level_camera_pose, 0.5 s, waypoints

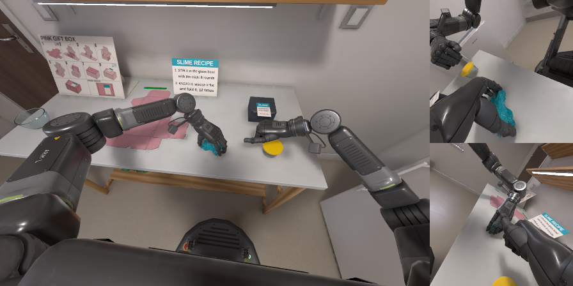R 148 450 311, -33 94 -1, -88 -31 35, 0, tips 54 100 78, 23 46 56, 5 45 53, -12 42 47, -29 44 50. L -25 519 344, 1 100 -1, -89 1 45, 89, tips 15 5 125, 21 -96 127, 4 -102 125, -13 -96 121, -27 -86 110. Base. Head 7 50. Camera 1332, -1 81 58, 100 1 0
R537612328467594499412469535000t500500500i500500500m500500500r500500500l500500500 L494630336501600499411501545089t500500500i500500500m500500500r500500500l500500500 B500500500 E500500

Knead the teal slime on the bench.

Ri500501499m500502499r500501499 L494629336499600500411499545052t500480500i501519498m500521501r500523500l500513500
